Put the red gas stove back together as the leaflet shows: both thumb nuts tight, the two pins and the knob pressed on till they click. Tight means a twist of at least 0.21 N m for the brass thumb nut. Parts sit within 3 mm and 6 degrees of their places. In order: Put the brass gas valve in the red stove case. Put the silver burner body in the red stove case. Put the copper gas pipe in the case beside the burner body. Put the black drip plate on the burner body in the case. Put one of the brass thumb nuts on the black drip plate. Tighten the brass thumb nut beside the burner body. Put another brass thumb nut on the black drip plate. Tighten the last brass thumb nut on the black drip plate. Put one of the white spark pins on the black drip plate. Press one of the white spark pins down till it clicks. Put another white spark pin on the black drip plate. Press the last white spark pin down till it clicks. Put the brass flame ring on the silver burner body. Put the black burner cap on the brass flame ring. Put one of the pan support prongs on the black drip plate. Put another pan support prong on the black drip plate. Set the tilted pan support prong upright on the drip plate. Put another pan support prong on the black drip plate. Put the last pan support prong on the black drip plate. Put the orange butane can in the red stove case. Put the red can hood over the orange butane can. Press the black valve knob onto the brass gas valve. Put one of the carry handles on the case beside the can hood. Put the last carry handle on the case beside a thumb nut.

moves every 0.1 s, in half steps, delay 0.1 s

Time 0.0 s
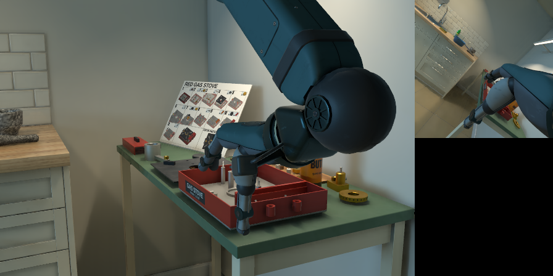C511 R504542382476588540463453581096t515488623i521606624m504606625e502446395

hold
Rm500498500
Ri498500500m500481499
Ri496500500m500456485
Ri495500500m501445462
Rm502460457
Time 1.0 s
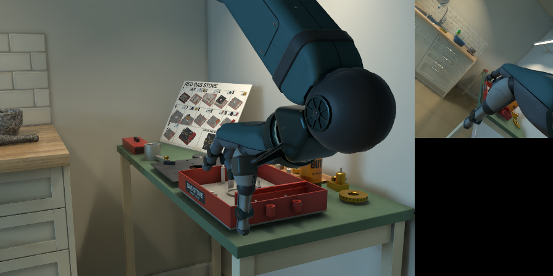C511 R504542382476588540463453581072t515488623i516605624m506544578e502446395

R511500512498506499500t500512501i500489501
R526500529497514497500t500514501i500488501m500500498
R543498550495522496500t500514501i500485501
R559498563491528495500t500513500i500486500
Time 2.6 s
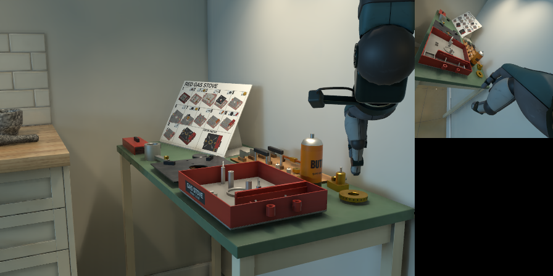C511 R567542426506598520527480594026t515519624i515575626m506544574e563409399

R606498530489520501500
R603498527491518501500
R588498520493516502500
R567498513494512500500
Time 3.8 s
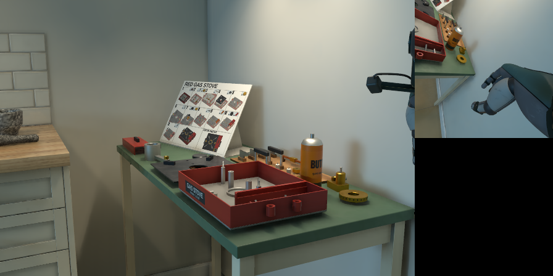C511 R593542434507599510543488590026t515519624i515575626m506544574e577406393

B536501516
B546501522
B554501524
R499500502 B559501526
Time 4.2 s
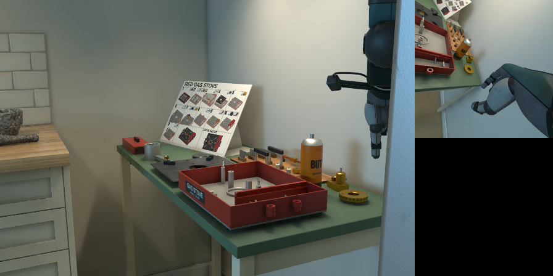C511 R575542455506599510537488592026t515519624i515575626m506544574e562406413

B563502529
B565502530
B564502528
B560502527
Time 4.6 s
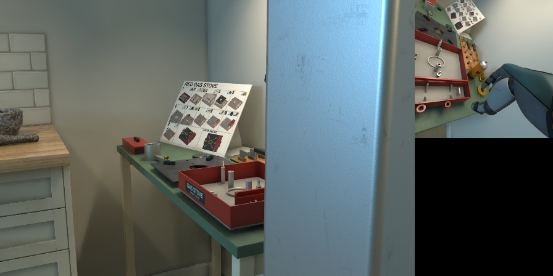C511 R549542482505599511528488595026t515519624i515575626m506544574e539406439

B554501525
R501498496 B547501520
B538501517
B527501513
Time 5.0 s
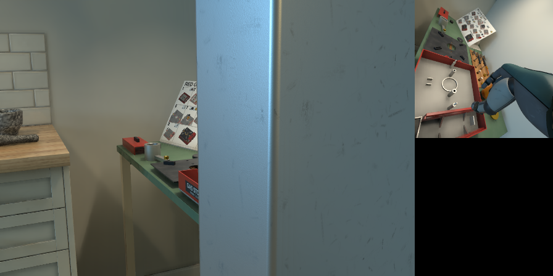C511 R528542500504599511522488597026t515519624i515575626m506544574e521406457

R503498497 B515500506
hold
hold
hold
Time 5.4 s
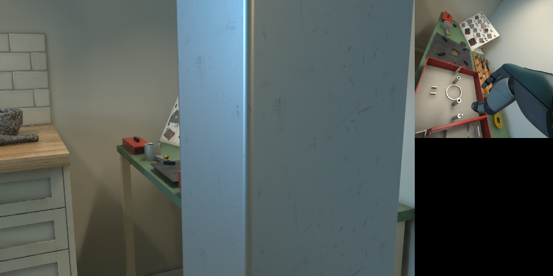C511 R525542503504599511521488597026t515519624i515575626m506544574e518406460

hold
hold
hold
hold
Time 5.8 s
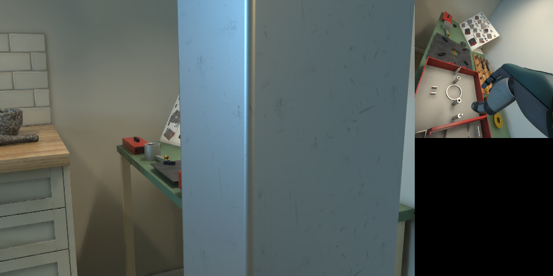C511 R524542503504599511521488597026t515519624i515575626m506544574e518406460

R520488509500504500500
R539474521498508499500
R561460532496510501500
R576452537496512501500
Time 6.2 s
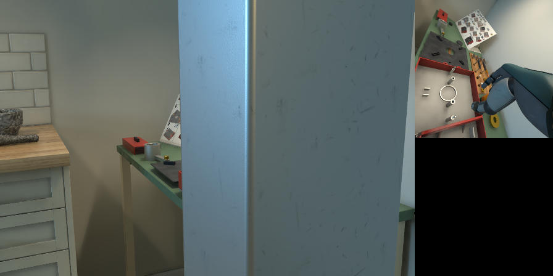C511 R532537507505599509526490596026t515519624i515575626m506544574e521401457

R583446542496514501500
R586444545496514501500
R587444543496512501500
R587446543496512501500
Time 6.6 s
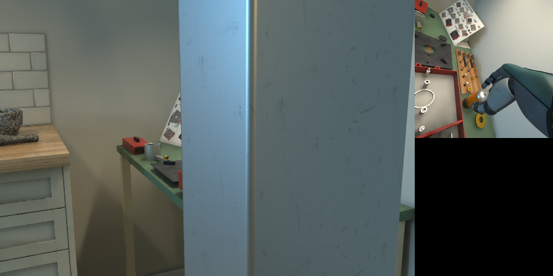C511 R550525517504600506535493593026t515519624i515575626m506544574e528395452

R589446543496512501500
R589444543496510501500
R588444541496510501500
R588446541497510501500
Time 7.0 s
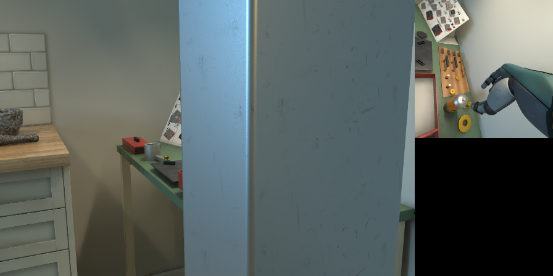C511 R566515525504600502542496591026t515519624i515575626m506544574e532393449

R585448542497510501500
R580450538497508501500
R562460530497506501500
R544472520
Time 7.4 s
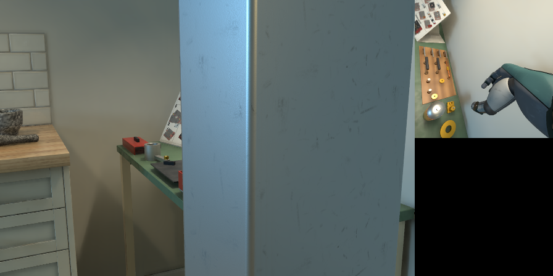C511 R585503535502600499548500588026t515519624i515575626m506544574e538397448

R524486510500502500500
hold
hold
hold
R500502500
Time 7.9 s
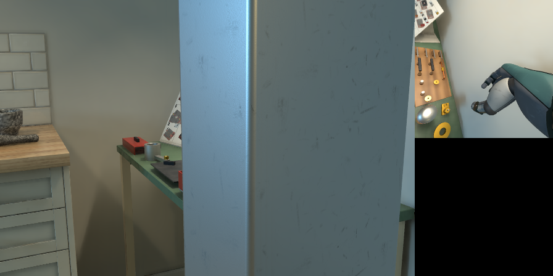C511 R588501536502600499549500587026t515519624i515575626m506544574e539398448

R500508500e500508500
R500518500e500518500
R500528500e500528500
R500534500e500536500
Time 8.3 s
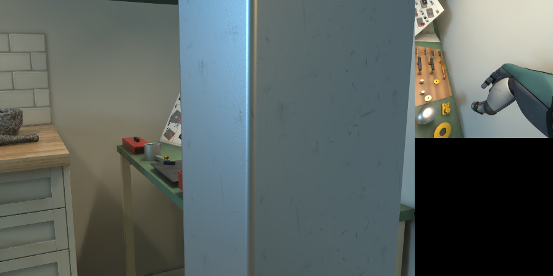C511 R588505536502600499549500587026t515519624i515575626m506544574e539402448

R500542500e500542500
R500550500e501546503
R500546500e501542503
R500540500e500538500
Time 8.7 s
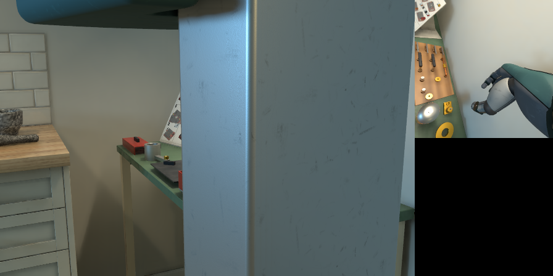C511 R588514536502600499549500587026t515519624i515575626m506544574e539409448

R498538499e500538500
R498536499e498538499
R500536500e500538500
R500538500e500538500
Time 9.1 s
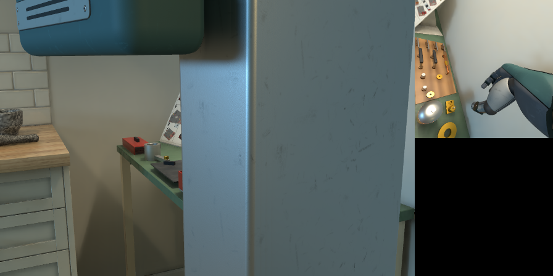C511 R588523536502600499549500587026t515519624i515575626m506544574e539418448

R500538500e500538500
R500540500e500540500
R501538498e500540500
R501540498e500542500
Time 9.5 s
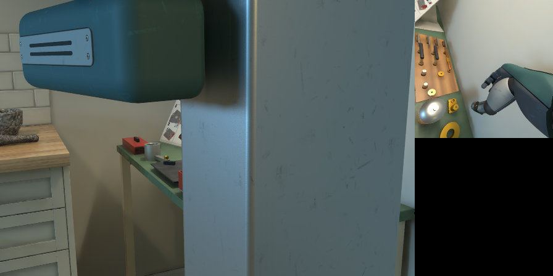C511 R588532536502600499549500587026t515519624i515575626m506544574e539428448

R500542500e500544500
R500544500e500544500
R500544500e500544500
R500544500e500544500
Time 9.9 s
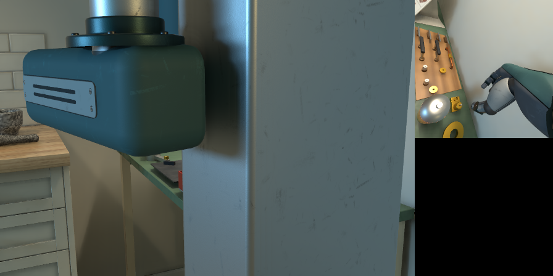C511 R588542536502600499549500587026t515519624i515575626m506544574e539438448

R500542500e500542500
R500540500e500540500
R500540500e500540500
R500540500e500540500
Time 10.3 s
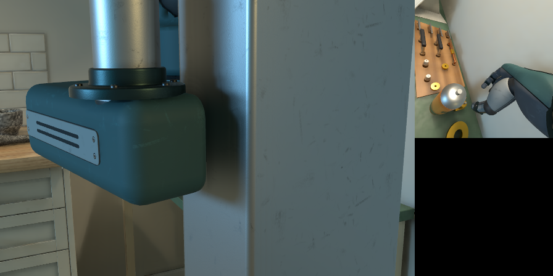C511 R588551536502600499549500587026t515519624i515575626m506544574e539447448

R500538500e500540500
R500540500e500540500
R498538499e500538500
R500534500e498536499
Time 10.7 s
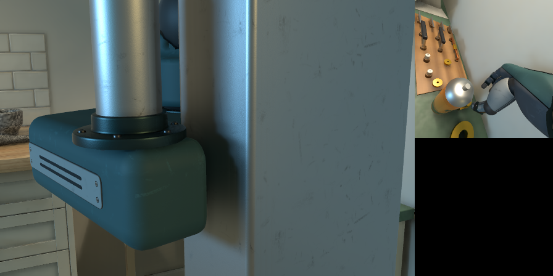C511 R588560536502600499549500587026t515519624i515575626m506544574e539456448

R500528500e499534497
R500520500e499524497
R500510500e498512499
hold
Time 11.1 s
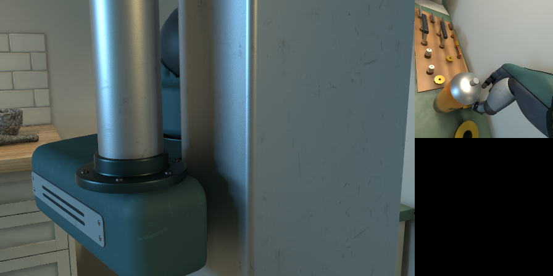C511 R588564536502600499549500587026t515519624i515575626m506544574e539461448

hold
hold
R502524494501504503500
R503546490503508505500
R505558491503510505500
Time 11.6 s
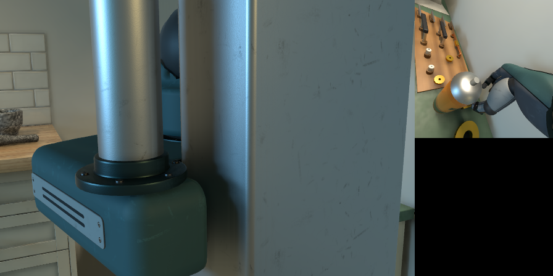C511 R588568536501600500551500586026t515519624i515575626m506544574e540464449

R505556491504510506500
R502550492
R501538498
R500522500500500500500
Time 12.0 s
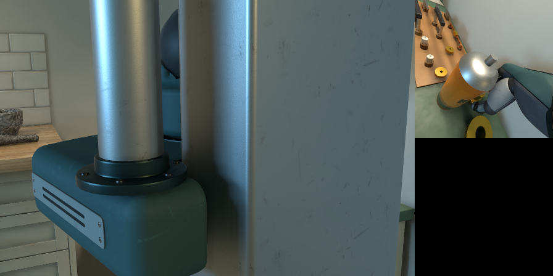C511 R589578535498600502556500583026t515519624i515576626m506544574e542470450

hold
Ri500499500
hold
Rt500505500
hold
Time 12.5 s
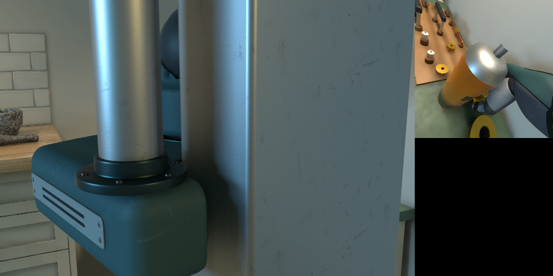C511 R589581534498600502556500583026t515519624i515576626m506544574e542471450

hold
Rt500503500
Rt500503500
Rt500503500
Rt500503500
Rt500503500
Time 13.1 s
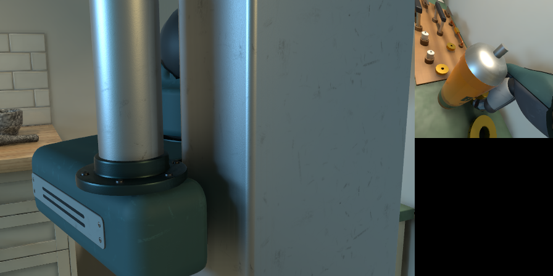C511 R589581534498600502556500583018t516527624i515576626m506544574e542471450

Rt500503500
Rt500499500i500498500
Rt500503499i500493499m500500499
Rt500509498i501487498m500500497
Rt501516495i502482496
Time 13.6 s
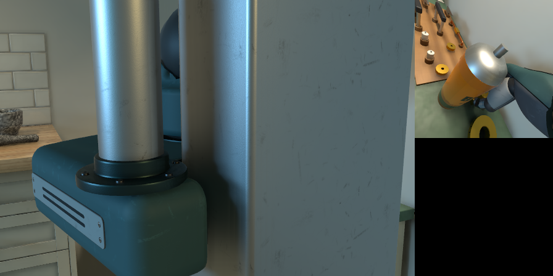C511 R589581534498600502556500583014t516529624i515572625m506544574e542471450

Rt501513496m500500497
Rt500507499i500494499m500500497
Rt499497502i499503502m500500497
Rt499497502m500500497
